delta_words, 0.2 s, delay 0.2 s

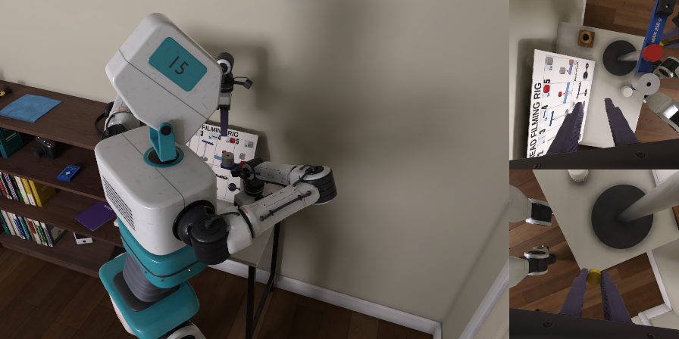R 31 1072 1052, 0 100 1, 78 0 63, 24. L -79 841 1318, 0 100 0, -1 0 -100, 40. Base. Camera 1929, 2 61 79, 100 -4 0

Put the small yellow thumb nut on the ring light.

R right 13 up 99 away 5 ccw 13 close 24 L right 0 B500500500
